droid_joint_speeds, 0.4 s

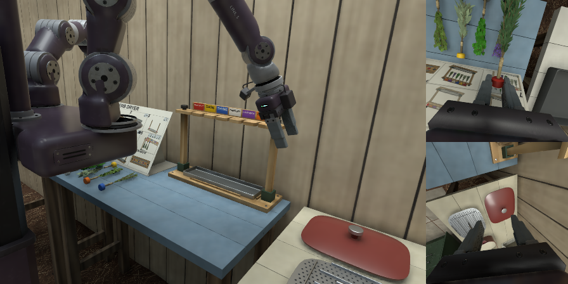R joints 45 3 35 104 -1 13 49, 363 -489 1121, 31 -31 -90, 95 0 32, 60. L joints 33 46 22 80 -7 39 -27, 409 436 958, -13 1 -99, -1 100 1, 25. Torso joints 827. Base. Camera -288 -724 1277, 78 56 -26, 59 -80 5

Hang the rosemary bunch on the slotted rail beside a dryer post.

[0.00, 0.00, 0.00, 0.00, 0.01, 0.00, -0.01, 0.36, -0.55, -0.59, 0.10, 0.50, 0.15, -0.08, 0.43, 0.81, 0.000, 0.000, 0.000, 0.000]
